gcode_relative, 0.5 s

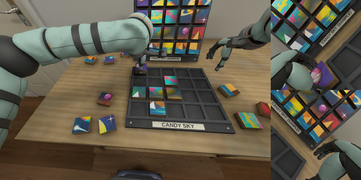R 605 -272 84, -1 0 -100, 100 1 -1, 61, tips 12 2 104, 18 76 106, 3 76 106. L 611 15 46, -1 0 -100, -100 0 1, 45, tips 13 -8 105, 18 -66 106, 4 -66 106. Base. Head 4 32. Camera 259 6 332, 61 6 -79, 7 -100 -3

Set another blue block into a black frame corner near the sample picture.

T1 G91 G1 X0.0 Y1.6 Z1.0 A0.0 B0.0 C0.0 S61.5
T2 G91 G1 X0.0 Y1.5 Z-0.9 A0.0 B0.0 C0.0 S30.4
T2 M100 (thumb) 0.1 -1.0 0.1
T2 M100 (index) -0.6 0.9 -0.9
